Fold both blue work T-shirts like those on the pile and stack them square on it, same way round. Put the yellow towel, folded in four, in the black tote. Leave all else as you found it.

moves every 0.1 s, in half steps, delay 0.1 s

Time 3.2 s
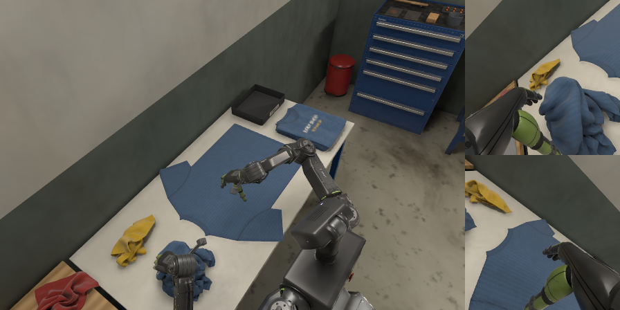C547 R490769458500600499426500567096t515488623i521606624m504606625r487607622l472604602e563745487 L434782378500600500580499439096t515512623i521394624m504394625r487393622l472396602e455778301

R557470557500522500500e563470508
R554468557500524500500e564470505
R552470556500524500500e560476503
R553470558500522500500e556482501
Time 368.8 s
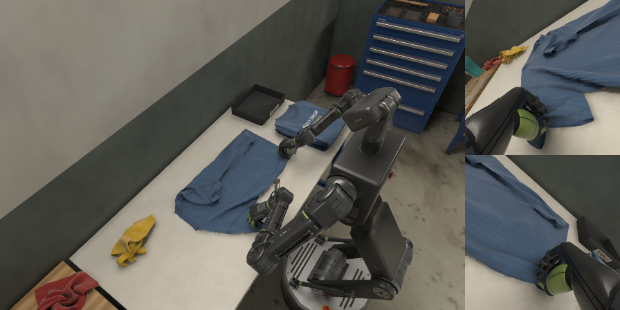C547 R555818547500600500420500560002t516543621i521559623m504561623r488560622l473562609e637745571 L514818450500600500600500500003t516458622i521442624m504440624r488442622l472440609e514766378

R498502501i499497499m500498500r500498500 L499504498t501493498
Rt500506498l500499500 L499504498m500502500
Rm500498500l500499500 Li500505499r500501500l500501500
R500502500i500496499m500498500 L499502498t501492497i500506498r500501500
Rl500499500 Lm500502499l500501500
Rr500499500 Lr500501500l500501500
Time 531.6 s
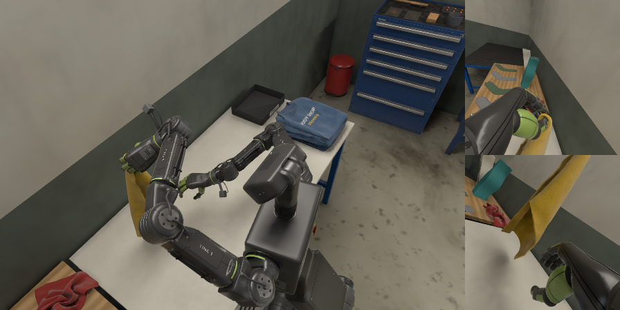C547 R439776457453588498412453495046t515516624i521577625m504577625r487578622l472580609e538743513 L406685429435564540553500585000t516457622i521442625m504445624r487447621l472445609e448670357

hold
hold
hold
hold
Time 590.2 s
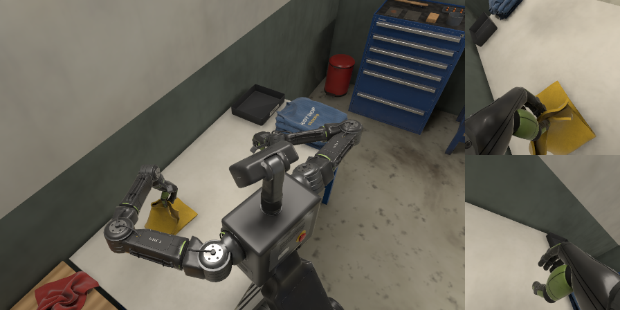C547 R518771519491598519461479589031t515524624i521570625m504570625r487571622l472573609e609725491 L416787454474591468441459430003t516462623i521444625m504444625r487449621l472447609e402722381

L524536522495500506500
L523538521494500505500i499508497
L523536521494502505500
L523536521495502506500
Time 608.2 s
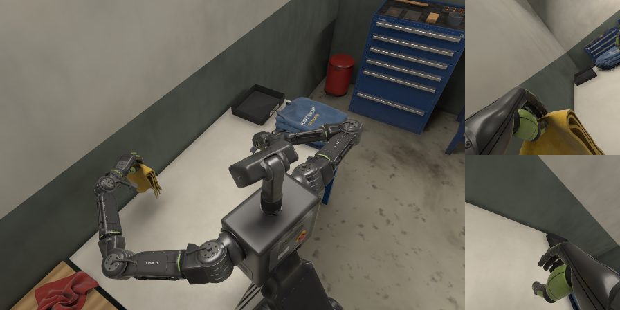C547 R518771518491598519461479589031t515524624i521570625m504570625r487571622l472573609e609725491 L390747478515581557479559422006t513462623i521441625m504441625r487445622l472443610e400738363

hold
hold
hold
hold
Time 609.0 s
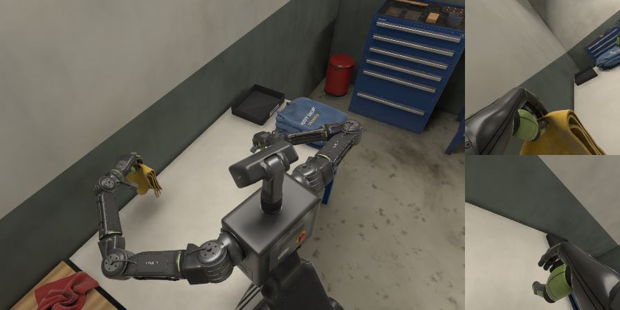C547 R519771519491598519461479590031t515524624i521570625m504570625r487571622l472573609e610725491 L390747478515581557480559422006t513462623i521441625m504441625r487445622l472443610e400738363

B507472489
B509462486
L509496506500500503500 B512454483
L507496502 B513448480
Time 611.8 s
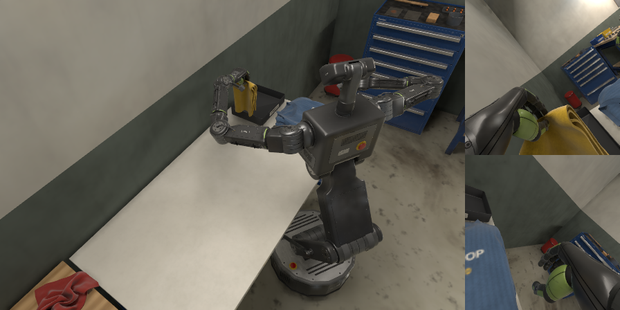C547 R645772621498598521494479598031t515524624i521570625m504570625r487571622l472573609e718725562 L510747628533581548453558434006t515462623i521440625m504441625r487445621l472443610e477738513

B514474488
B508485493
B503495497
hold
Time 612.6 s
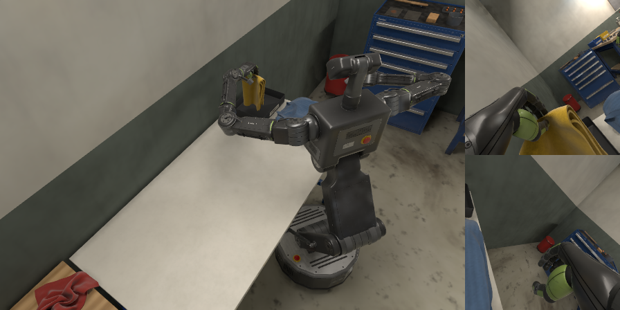C547 R655771627499598521497479598031t515524624i521570625m504570625r487571622l472573609e729725568 L520747638535581547451559435006t515462623i521440625m504441625r487445621l472443610e486738528

hold
hold
hold
hold
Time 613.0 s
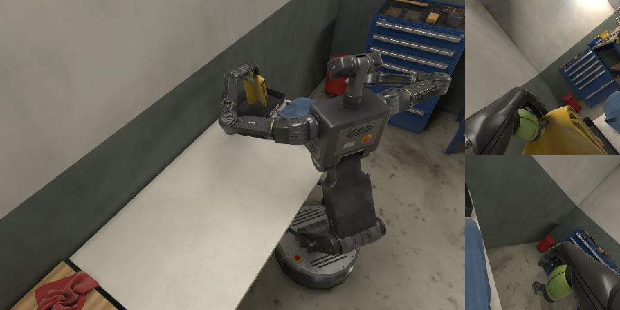C547 R655771628499598521498479598031t515524624i521570625m504570625r487571622l472573609e729725568 L521747639535581547451559435006t515462623i521440625m504441625r487445621l472443610e486738529

hold
hold
hold
hold
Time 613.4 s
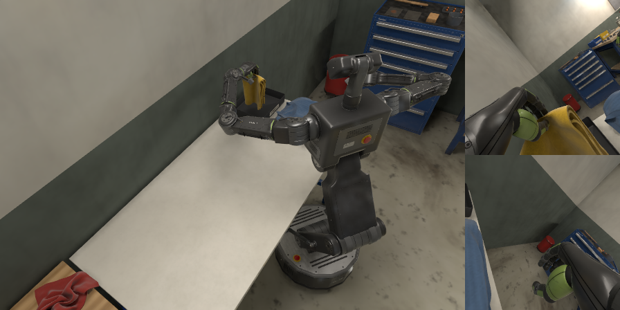C547 R655771628499598521498479598031t515524624i521570625m504570625r487571622l472573609e729725568 L521747639535581547451559435006t515462623i521440625m504441625r487445621l472443610e486738529

hold
hold
hold
hold
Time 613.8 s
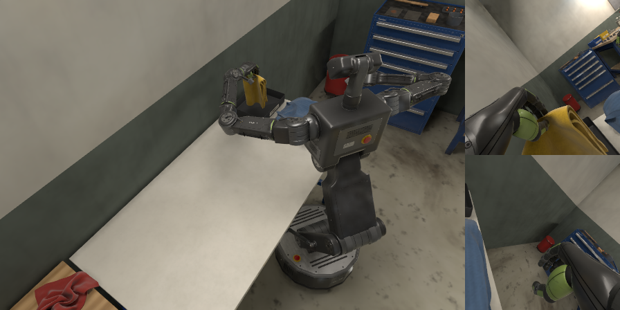C547 R655771628499598521498479598031t515524624i521570625m504570625r487571622l472573609e729725568 L521747639535581547451559435006t515462623i521440625m504441625r487445621l472443610e486738529

hold
hold
hold
hold
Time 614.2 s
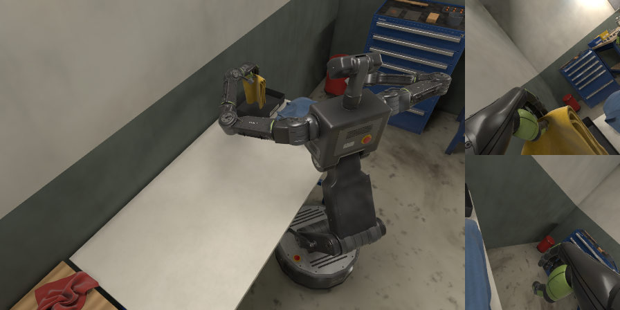C547 R655771628499598521498479598031t515524624i521570625m504570625r487571622l472573609e729725568 L521747639535581547451559435006t515462623i521440625m504441625r487445621l472443610e486738529

hold
hold
hold
hold
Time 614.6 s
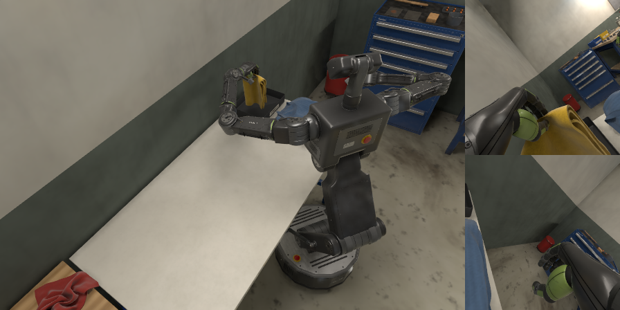C547 R655771628499598521498479598031t515524624i521570625m504570625r487571622l472573609e729725568 L521747639535581547451559435006t515462623i521440625m504441625r487445621l472443610e486738529

hold
hold
hold
hold
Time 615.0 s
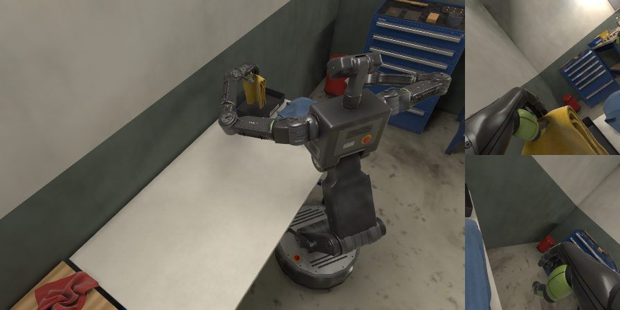C547 R655771628499598521498479598031t515524624i521570625m504570625r487571622l472573609e729725568 L521747639535581547451559435006t515462623i521440625m504441625r487445621l472443610e486738529

hold
hold
hold
hold
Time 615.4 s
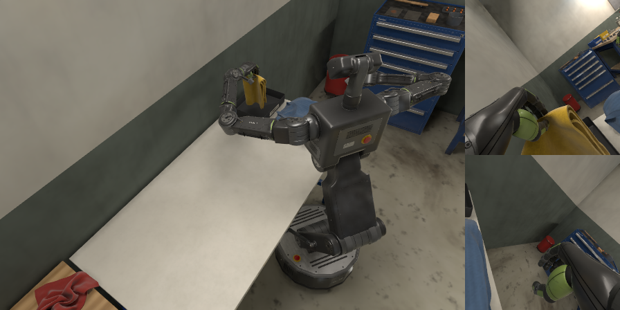C547 R655771628499598521498479598031t515524624i521570625m504570625r487571622l472573609e729725568 L521747639535581547451559435006t515462623i521440625m504441625r487445621l472443610e486738529

hold
hold
hold
hold
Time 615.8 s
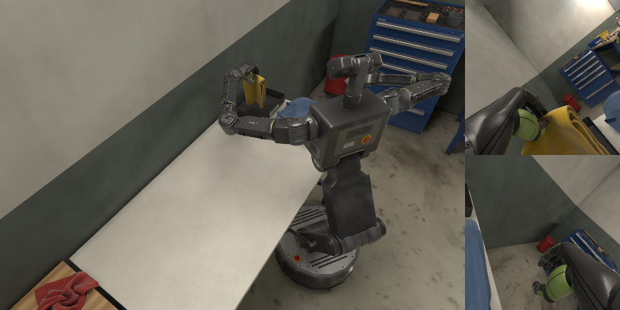C547 R655771628499598521498479598031t515524624i521570625m504570625r487571622l472573609e729725568 L521747639535581547451559435006t515462623i521440625m504441625r487445621l472443610e486738529

hold
hold
hold
hold
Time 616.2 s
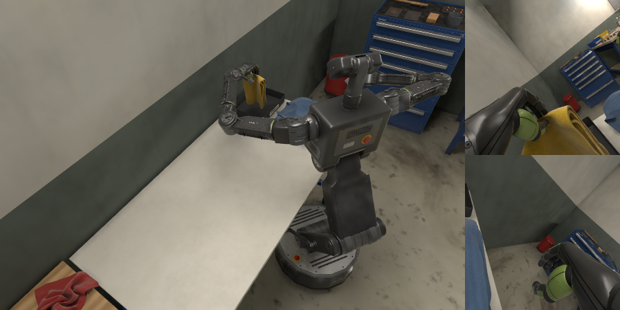C547 R655771628499598521498479598031t515524624i521570625m504570625r487571622l472573609e729725568 L521747639535581547451559435006t515462623i521440625m504441625r487445621l472443610e486738529

hold
hold
hold
hold
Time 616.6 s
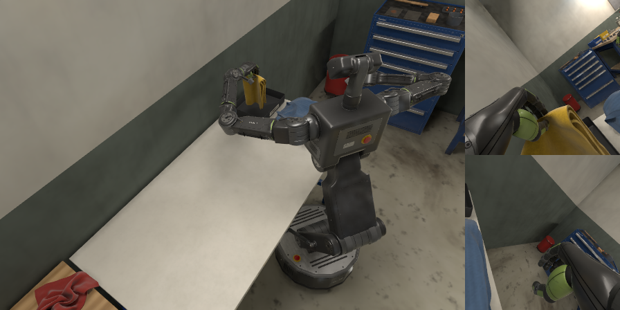C547 R655771628499598521498479598031t515524624i521570625m504570625r487571622l472573609e729725568 L521747639535581547451559435006t515462623i521440625m504441625r487445621l472443610e486738529

hold
hold
hold
hold
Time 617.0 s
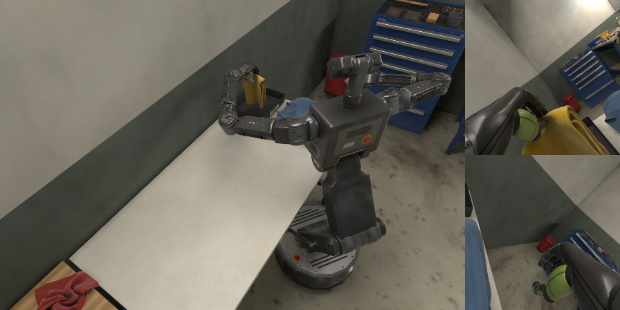C547 R655771628499598521498479598031t515524624i521570625m504570625r487571622l472573609e729725568 L521747639535581547451559435006t515462623i521440625m504441625r487445621l472443610e486738529

hold
Le496484498
Le493470500
L500496497e493470498
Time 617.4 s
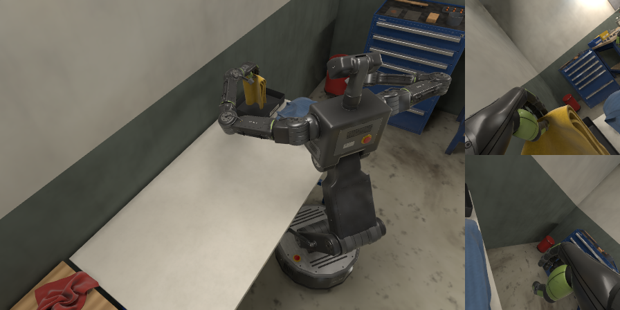C547 R655771628499598521498479598031t515524624i521570625m504570625r487571622l472573609e729725568 L521747639535581547451559435006t515462623i521440625m504441625r487445621l472443610e486737528

L502498499e496472501
L508502514
L517508530498498501500
L523512538497498502500
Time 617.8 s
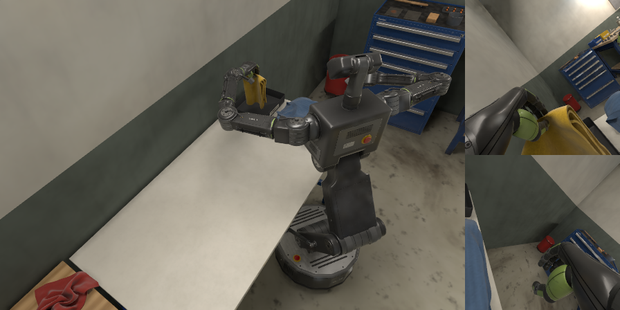C547 R655771628499598521498479598031t515524624i521570625m504570625r487571622l472573609e729725568 L522748641535581547451559435006t515462623i521440625m504441625r487445621l472443610e485731529

L521510539
L520510537498498501500
L521510535497498502500
L521510535
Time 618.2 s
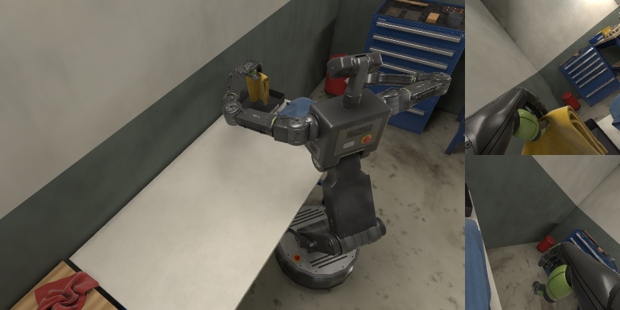C547 R655771628499598521498479598031t515524624i521570625m504570625r487571622l472573609e729725568 L526751650533583546451556433006t515462623i521440625m504441625r487445621l472443610e490732538

L520510537498498501500
L520510537498498501500
L520510537497498502500
L521510535
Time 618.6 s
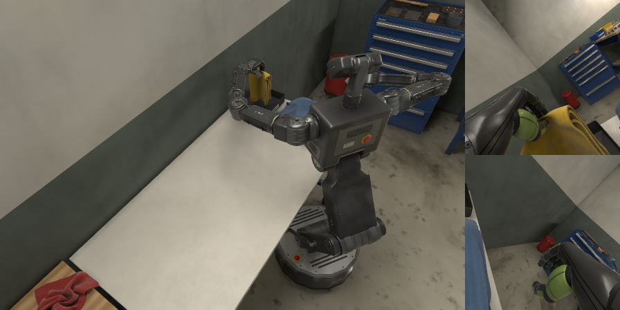C547 R655771628499598521498479598031t515524624i521570625m504570625r487571622l472573609e729725568 L531754659532584544451554432006t515462623i521441625m504441625r487445621l472443610e497732546

L521512535500498503500
L517522530500498503500
L513532525498498501500
L511536522498500501500
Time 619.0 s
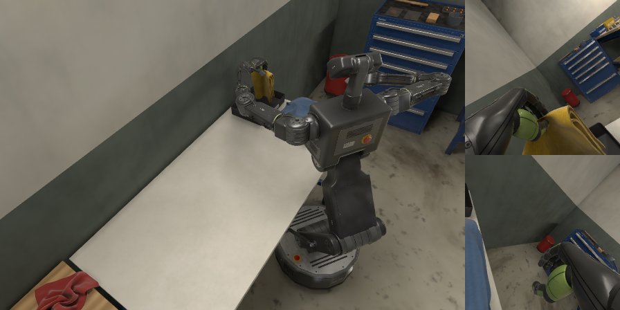C547 R655771628499598521498479598031t515524624i521570625m504570625r487571622l472573609e729725568 L535758666530585543451553430006t515462623i521441625m504441625r487445621l472443610e506732554

L512534523498500501500
L515528524500500500500
L518518521503500498500
L516510518
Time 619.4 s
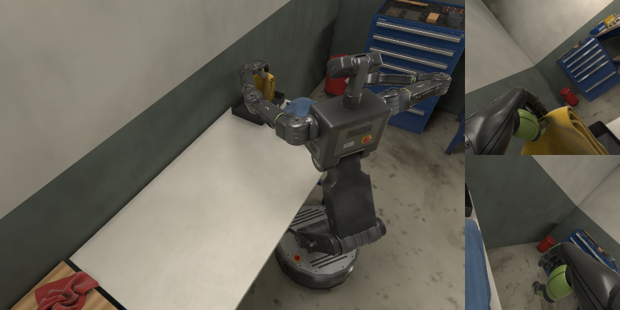C547 R655771628499598521498479598031t515524624i521570625m504570625r487571622l472573609e729725568 L538766672530585542451552430006t515462623i521441625m504441625r487445621l472443610e516735561

L512506516504498499500
L511506512e582474534
L503508500e544490520
L498508487e467518485
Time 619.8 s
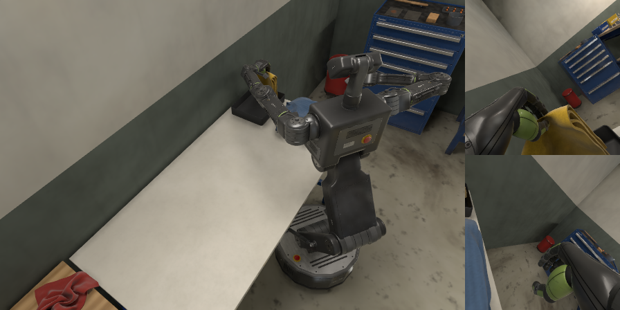C547 R655771628499598521498479598031t515524624i521570625m504570625r487571622l472573609e729725568 L541768676531584545452555431006t515462623i521441625m504441625r487445621l472443610e530732568

L483506477e429532471
L483512470e437526469
L480508470
L482512469
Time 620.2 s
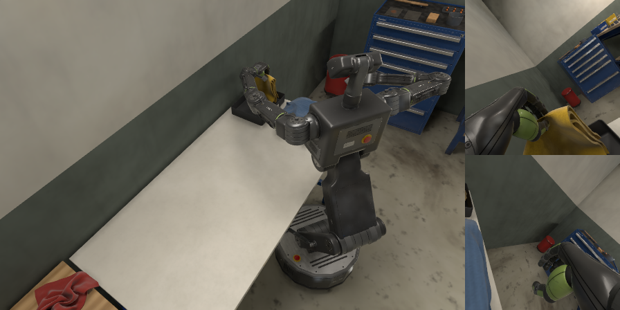C547 R655771628499598521497479598031t515524624i521570625m504570625r487571622l472573609e729724568 L538770672531584545452554431006t515462623i521441625m504441625r487445621l472443610e520737563

L483510470
L481512471
L480512473
L478512474498500501500
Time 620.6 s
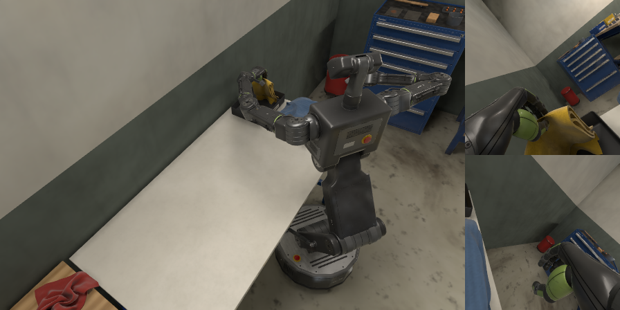C547 R655771628499598521498479598031t515524624i521570625m504570625r487571622l472573609e729725567 L534773667531584545452554431006t515462623i521441625m504441625r487445621l472443610e511741556

L480512473
L486508478
hold
hold
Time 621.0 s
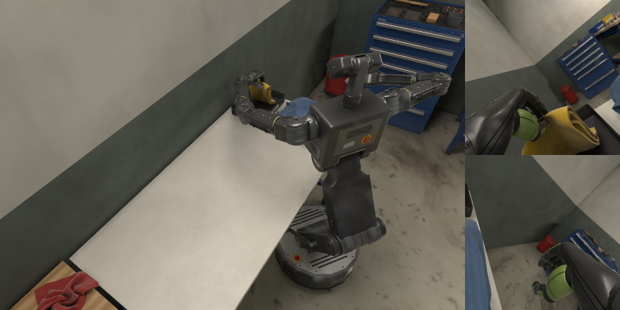C547 R655771628499598521497479598031t515524624i521570625m504570625r487571622l472573609e729725568 L531776662530585544452553431006t515462623i521441625m504441625r487445621l472443610e506743551

hold
hold
hold
hold
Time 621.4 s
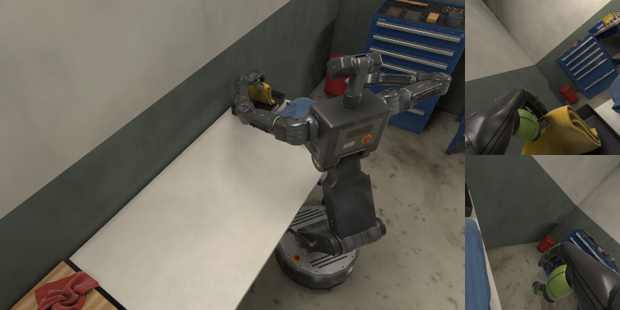C547 R655771628499598521498479598031t515524624i521570625m504570625r487571622l472573609e729725568 L531776662530585544452553431006t515462623i521441625m504441625r487445621l472443610e505743551

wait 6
L490510487
L482522476502500499500
L479526471
L479526471502502496500
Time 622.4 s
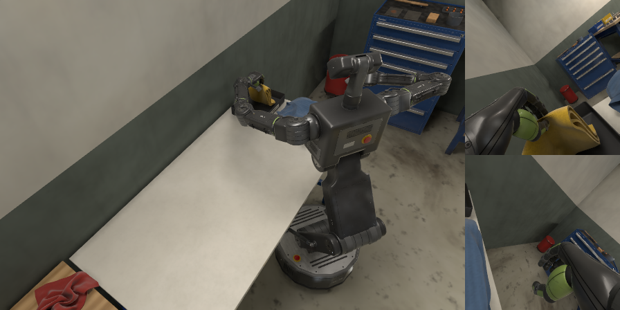C547 R655771628499598521498479598031t515524624i521570625m504570625r487571622l472573609e729725568 L529779660530585544452553431006t515462623i521441625m504441625r487445621l472443610e504745549

L480526473502502496500
L480528473e489516481
L484530475e490512483
L484532475498500501500
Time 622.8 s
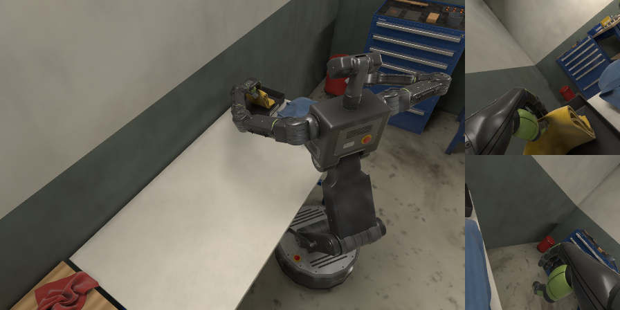C547 R655771628499598521497479598031t515524624i521570625m504570625r487571622l472573609e729725568 L525785655532583545452555432006t515462623i521441625m504441625r487445621l472443610e501749544

L485532476
L482534476498500501500
L482534476497500502500
L485534476497500502500
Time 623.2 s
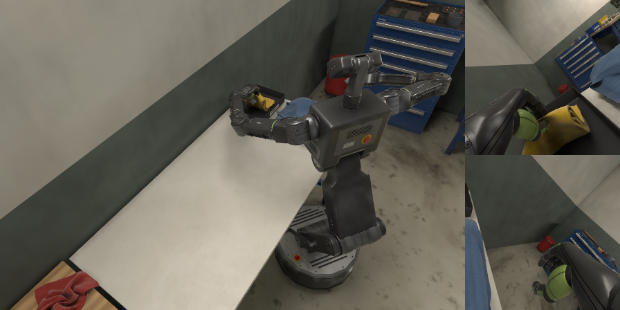C547 R655771628499598521498479598031t515524624i521570625m504570625r487571622l472573609e729725568 L522792650532584544452554431006t515462623i521441625m504441625r487445621l472443610e500753540

L489532481494500505500
L491534484490500507500
L492532489489500508500
L493534488487500510500
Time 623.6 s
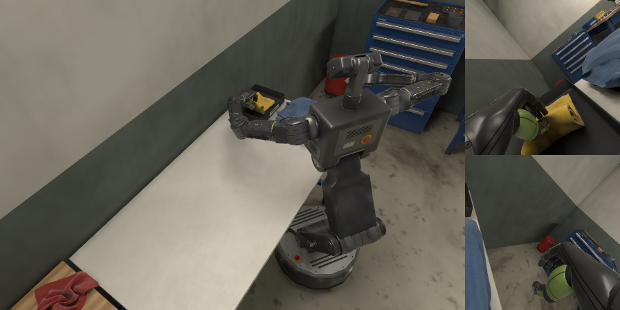C547 R655771628499598521498479598031t515524624i521570625m504570625r487571622l472573609e729725568 L519800646529587540450549429006t515462623i521441625m504441625r487445621l472443610e499755539

L498536494484500512500
L499538498482500513500
L502524499487500510500i500508498
hold
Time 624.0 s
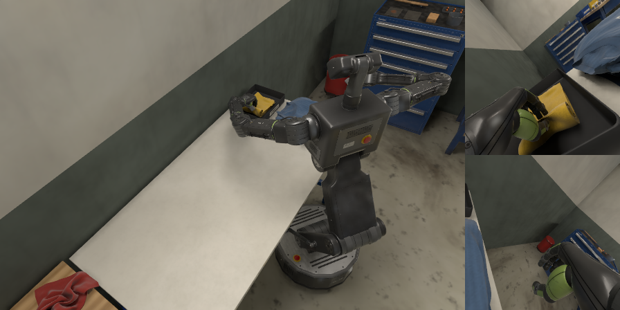C547 R655771628499598521498479598031t515524624i521570625m504570625r487571622l472573609e729725568 L518809645522593529446537424006t515462623i521441625m504442624r487445621l472443610e501754542

L499498498
Lt502486495r500501500l500501500
Lm500504499
L500500497
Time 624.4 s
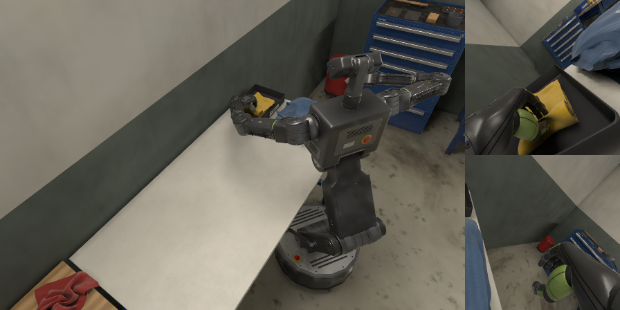C547 R655771628499598521497479598031t515524624i521570625m504570625r487571622l472573609e729725568 L518810645520594527446534423006t515463623i521441625m504442624r487446621l472444610e502753543

L499500496498500501500t501490497i500506499m500503500r500499500l500499500
L499502496495500504500t501499499i500500499m500498500r500494500l500494500
L496502495494500505500t500505500i500497500m500496500r500492500l499492500
L496502495494500505500t500507500i500494500m500493500r500491500l501494499
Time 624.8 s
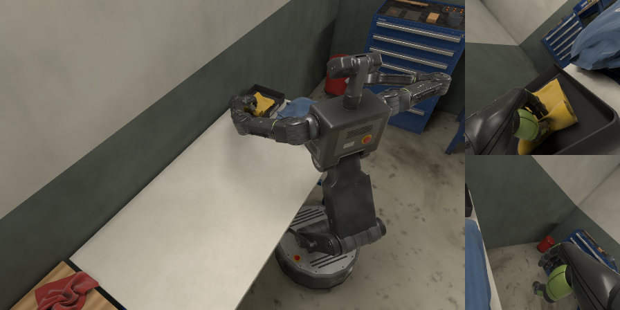C547 R655771628499598521498479598031t515524624i521570625m504570625r487571622l472573609e729725568 L518811644518595525445531422008t515464624i521441625m504441625r487443621l472441610e502753543

L498500494495500504500t500508501i500493501m501493501r500493500l500493500
L499500496496500505500t500508501i500494501m501494501r500494500l500494500e499486506
L498500497496500505500t500504500i500497500m500497500l500495500
L498496497495500504500t500503500i500497500m500498500r500497500l500496500
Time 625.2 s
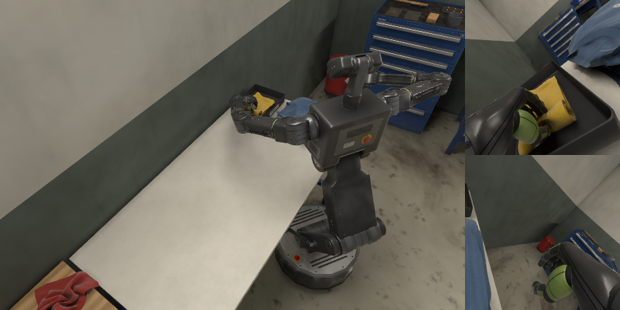C547 R655771628499598521498479598031t515524624i521570625m504570625r487571622l472573609e729725568 L517812644515597521444526421025t515473624i521434626m504434626r487434621l472433609e502751544

L499496496495500504500t500501500
L499494496495500504500t500502500i500497500m500497500r500497500l500496500
L498496494495500504500
L496494495495500504500t500502500i500498500m500497500r500497500
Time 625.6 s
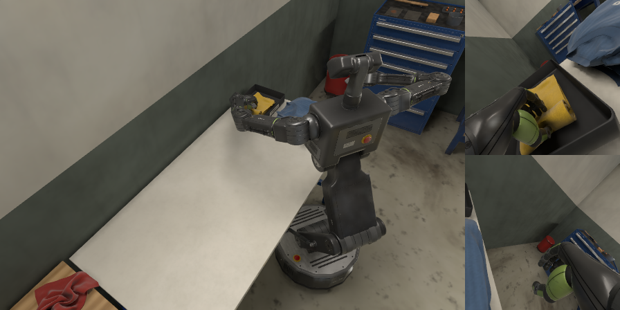C547 R655771628499598521498479598031t515524624i521570625m504570625r487571622l472573609e729724568 L517811643512598518444522420029t515475624i521431625m504431625r487431621l472429609e502749545

L495486494495500504500l500499500
L496478491t500502500i500499500l500499500
L494476489497500502500i500499500l500499500
L493474490495500504500i500498500m500499500r500499500l500498500
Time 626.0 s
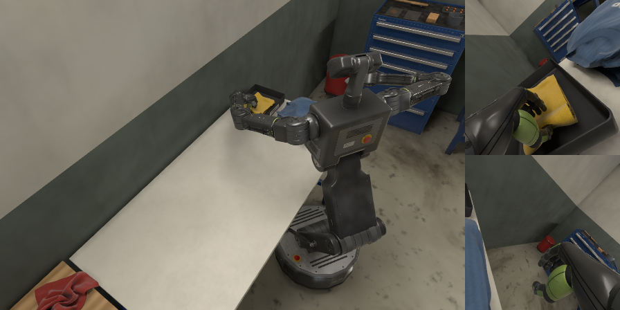C547 R655771628499598521498479598031t515524624i521570625m504570625r487571622l472573609e729724568 L516809642510598515443518419033t515477624i521429625m504429625r487429621l472427609e500746545

L494474489i500499500
L492474489497500502500t501502500i500499500m500498500r500498500l500498500
L496470491495500504500i500499500
L497468492495500504500i500498500m500498500
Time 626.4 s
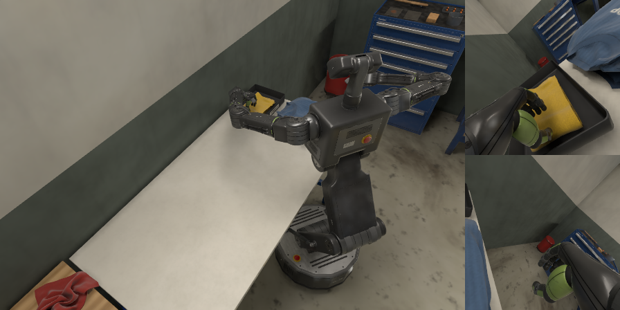C547 R655771628499598521498479598031t515524624i521570625m504570625r487571622l472573609e729724568 L514803640508599512443514419036t515478624i521428625m504428625r487427621l472425609e497742543

L495468494495500504500t500501500l500499500
L495470494494500505500t500501500r500499500l500498500
L497468492494500505500m500499500
L497468492494500502500t500502500i500499500m500499500r500498500
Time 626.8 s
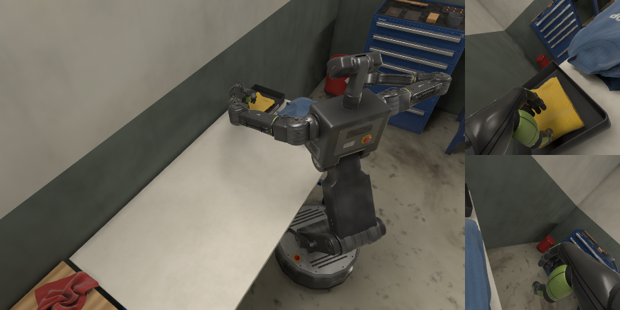C547 R655771628499598521498479598031t515524624i521570625m504570625r487571622l472573609e729724568 L513797639505600507443509418039t515480624i521426625m504426625r487426621l472424609e496737543

L497470492494500502500m500499500l500499500e498474501
L495470494495500504500
L496480495
L499492496498500501500
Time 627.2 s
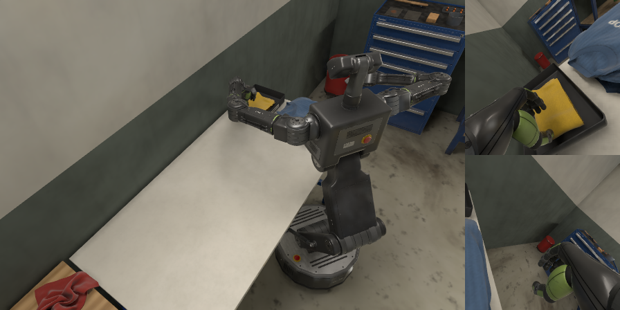C547 R655771628499598521498479598031t515524624i521570625m504570625r487571622l472573609e729724568 L512791638502600504443504418041t515481624i521425626m504425625r487425622l472422609e495732544

L499498496
hold
L501496494t500502500i500498500m500498500r501498500l500498500
L505478476498498501500
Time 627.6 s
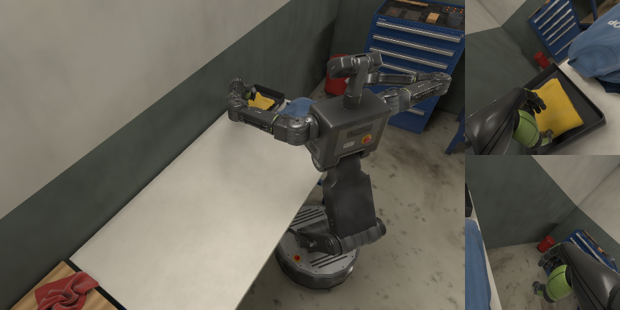C547 R655771628499598521498479598031t515524624i521570625m504570625r487571622l472573609e729724568 L512791637502600503443503418041t515481624i521425626m504425625r487424622l472422609e495731544

L510460456497496502500t500503500i500497500m500497500r500497500l500497500
L511450444497494502500
L513452443497494502500t500503500i500497500m500497500r500497500l500497500
Re501502502 L514452445496494501500e475460459
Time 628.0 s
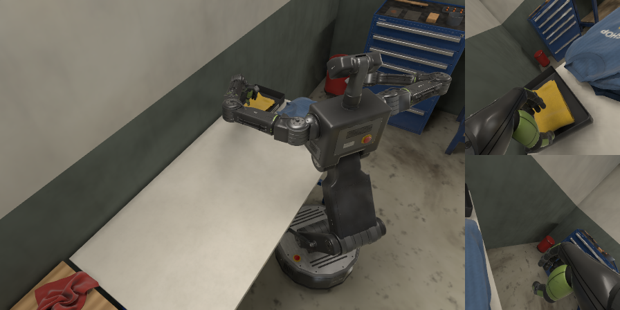C547 R655771628499598521497479598031t515524624i521570625m504570625r487571622l472573609e729724567 L514783628500600501446501416047t515484624i521422626m504422625r487422621l472419609e489726536

L514452445496496501500t500503500i500497500m500497500r500497500l500497500
L512450446496496501500
L512452446496496501500t500503500i500497500m500497500r500497500l500498500
L514452445494494502500
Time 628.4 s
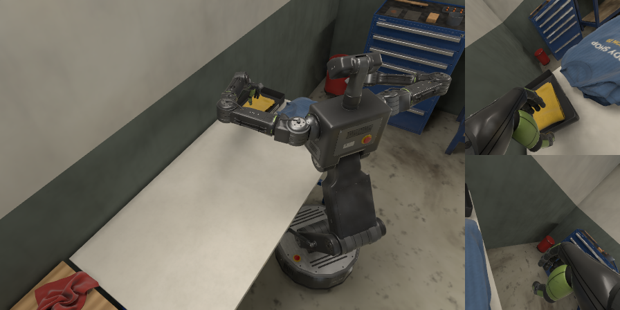C547 R655771628499598521498479598031t515524624i521570625m504570625r487571622l472573609e729725568 L517773617499600498449498414053t515487624i521419626m504419625r487419621l472416609e484718527

L514452445495494504500t500503500i500497500m500497500r500497500l500498500
L512452446497496502500
L512452446496496501500t500503500i500497500m500497500r500497500l501498500e491474464
L514452445494494502500l501498500
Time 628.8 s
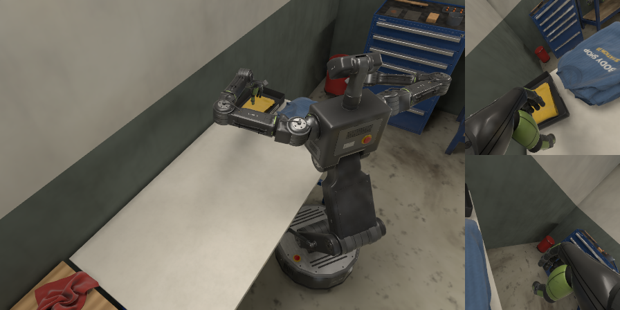C547 R655771628499598521498479598031t515524624i521570625m504570625r487571622l472573609e729725568 L520763605497600496452495412059t515490624i521416626m504416625r488416621l472414609e481713518

L512456449
L508472467497498502500l500499500
L502488486
L500498497499500498500
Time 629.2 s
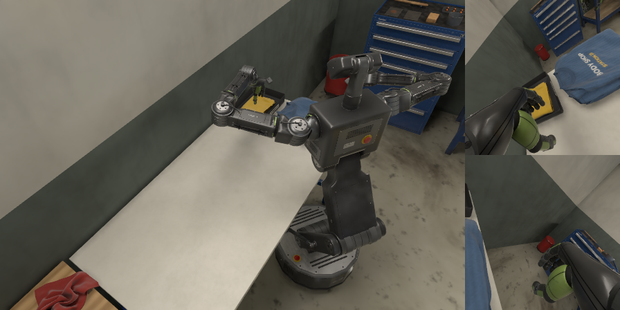C547 R655771628499598521498479598031t515524624i521570625m504570625r487571622l472573609e729725568 L522756597495600493455492411062t515492624i521415626m504414625r488414621l473412609e479709511

hold
L499498498
B499499500
B493495500
